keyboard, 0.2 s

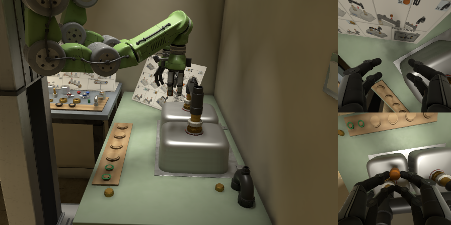R 42 363 1084, -1 100 0, 11 0 99, 18, tips 19 -16 146, 18 18 145, -18 5 146, -18 -6 146. L 11 452 1459, 0 100 0, 84 0 -54, 58, tips 19 37 146, 18 -37 146, -18 -37 147, -18 37 147. Base. Camera 637, 2 38 92, 100 -5 0

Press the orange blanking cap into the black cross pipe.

R> d43 r37 w17 x15 L> x1
